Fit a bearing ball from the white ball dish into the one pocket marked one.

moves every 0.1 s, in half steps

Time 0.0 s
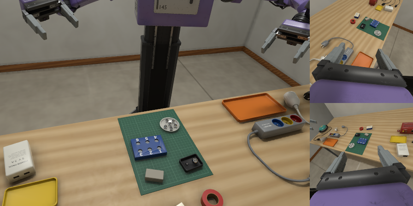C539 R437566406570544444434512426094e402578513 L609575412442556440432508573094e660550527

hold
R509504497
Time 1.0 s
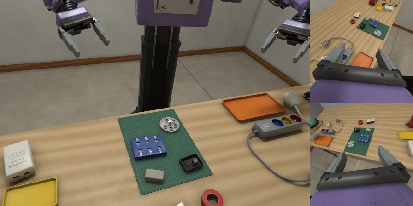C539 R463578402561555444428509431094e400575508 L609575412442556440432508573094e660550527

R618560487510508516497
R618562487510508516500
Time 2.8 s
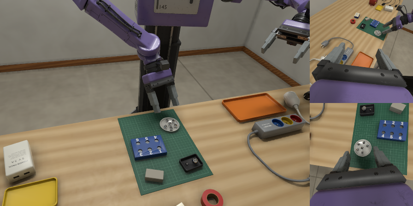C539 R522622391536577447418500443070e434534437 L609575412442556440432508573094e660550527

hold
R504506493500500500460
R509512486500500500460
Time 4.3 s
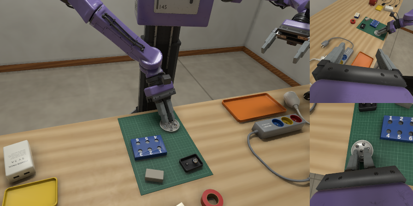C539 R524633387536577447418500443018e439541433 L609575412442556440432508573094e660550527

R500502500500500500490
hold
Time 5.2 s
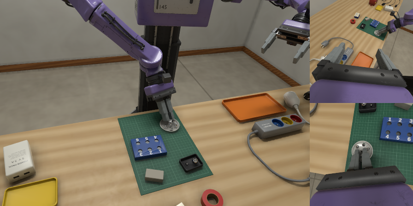C539 R524630386536577447418500443011e439540434 L609575412442556440432508573094e660550527

R492454469497500497500
R486462445496500496500
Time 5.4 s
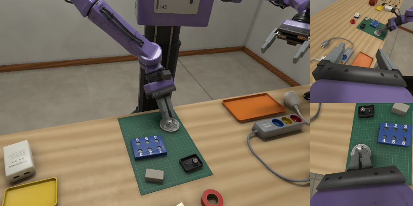C539 R524626383537576447418500443011e438537434 L609575412442556440432508573094e660550527

R480474425494500494500
R478486416493500496500
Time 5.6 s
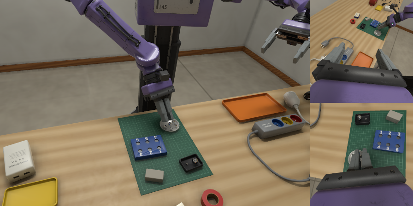C539 R522624377538575446418500443011e437536435 L609575412442556440432508573094e660550527

R480494422492500494500
R484500437493500496500
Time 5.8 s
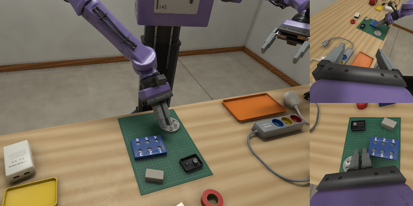C539 R520624370539573444418500443011e437537435 L609575412442556440432508573094e660550527

R488504453494500497500
R492504472
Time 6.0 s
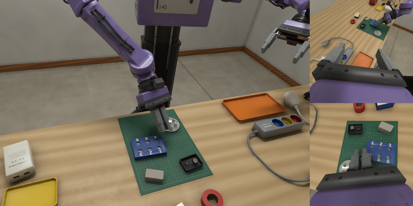C539 R519625366540572443418500443011e438538434 L609575412442556440432508573094e660550527

hold
R499500496499500499500
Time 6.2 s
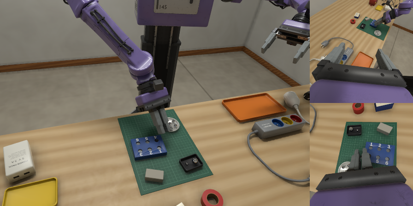C539 R519625365540572443418500443011e438539434 L609575412442556440432508573094e660550527

hold
R500498500
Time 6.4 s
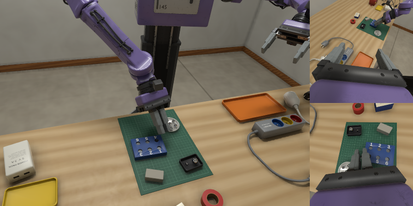C539 R519625365540571442418500443011e438539434 L609575412442556440432508573094e660550527

hold
hold
R497500489
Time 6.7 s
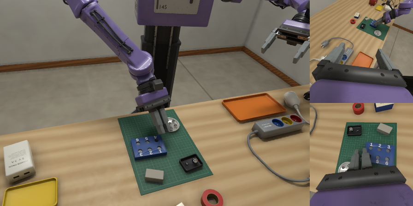C539 R519625365540571442418500443011e438539434 L609575412442556440432508573094e660550527

R496500476
R492502460
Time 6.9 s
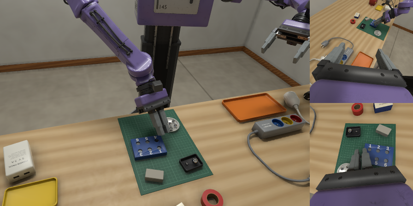C539 R519625363540571442418500443011e439539434 L609575412442556440432508573094e660550527

R491506453
R490510455
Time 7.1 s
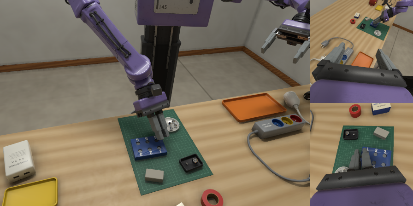C539 R518625358540571443418500443011e441539433 L609575412442556440432508573094e660550527

R492514460
R494518473
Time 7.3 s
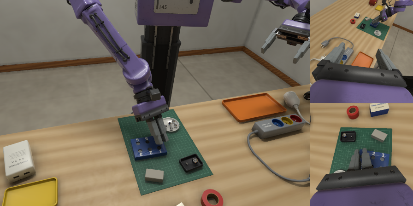C539 R517627355540571443418500443011e443539432 L609575412442556440432508573094e660550527

R496520487
R497518494
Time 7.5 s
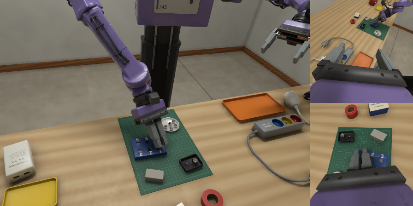C539 R517629354540571443418500443011e444540432 L609575412442556440432508573094e660550527

R499514499
R500510500
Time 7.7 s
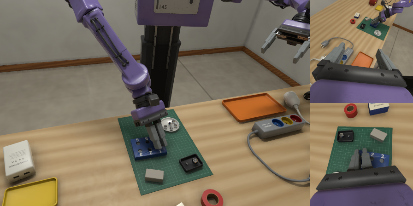C539 R517630354540571443418500443011e444541432 L609575412442556440432508573094e660550527

R500508500
hold
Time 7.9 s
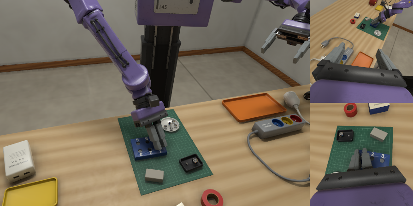C539 R517630354540571442418500443011e444542431 L609575412442556440432508573094e660550527

hold
hold
R500500500500500500507
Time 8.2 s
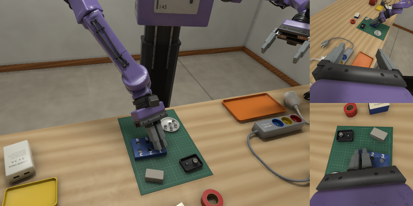C539 R517630354540571442418500443011e444542431 L609575412442556440432508573094e660550527

hold
hold
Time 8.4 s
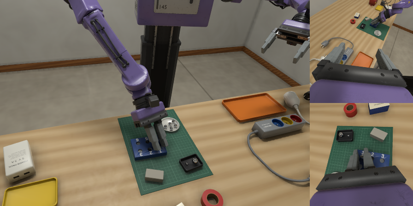C539 R517630354540571442418500443018e444542431 L609575412442556440432508573094e660550527

hold
R499494501
R500482503
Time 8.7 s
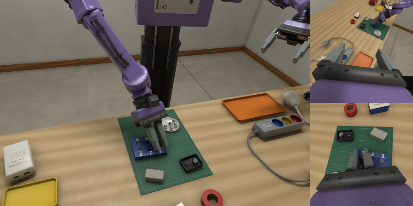C539 R517630354540571442418500443018e444542431 L609575412442556440432508573094e660550527

R497464506500500500523
R493450510
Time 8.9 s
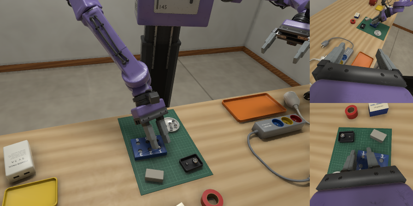C539 R517627354540571442418500443041e444540432 L609575412442556440432508573094e660550527

R485438519500500500538
R478430529
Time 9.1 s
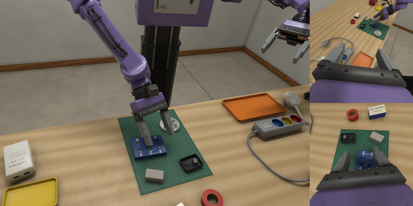C539 R515621356540571442418500443070e442536433 L609575412442556440432508573094e660550527

R475428535500500500522
R475434538
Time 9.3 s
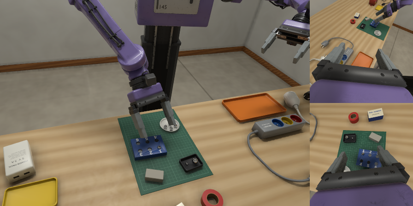C539 R513615359540571442418500443092e438531435 L609575412442556440432508573094e660550527

R475446535
R480460531
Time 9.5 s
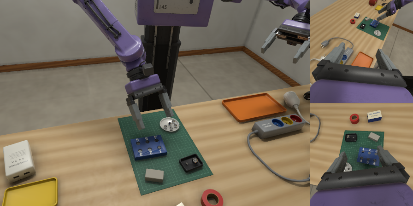C539 R511610362541571442418500443092e434527438 L609575412442556440432508573094e660550527

R485474519
R493486513
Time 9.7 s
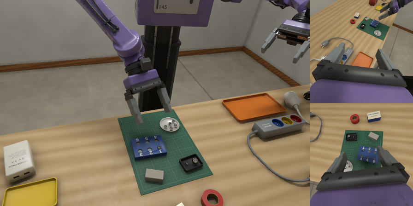C539 R510608364540571442418500443092e432525440 L609575412442556440432508573094e660550527

hold
hold
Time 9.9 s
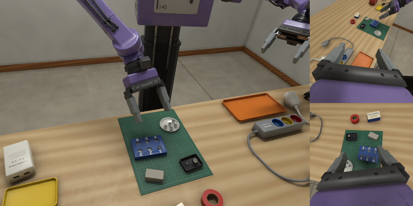C539 R510608364540571442418500443092e431525441 L609575412442556440432508573094e660550527

hold
hold
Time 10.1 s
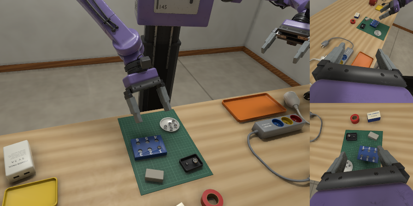C539 R510608364540571442418500443092e431525441 L609575412442556440432508573094e660550527

hold
hold
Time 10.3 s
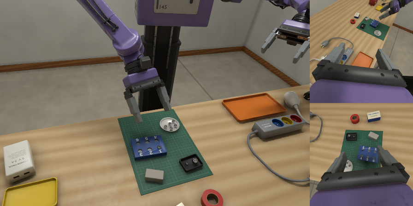C539 R510608364540571442418500443092e431525441 L609575412442556440432508573094e660550527

hold
hold
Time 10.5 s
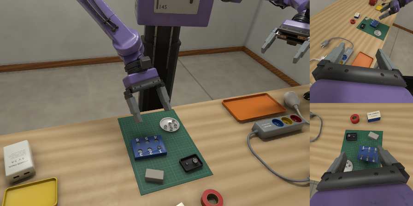C539 R510608364540571442418500443092e431525441 L609575412442556440432508573094e660550527

done
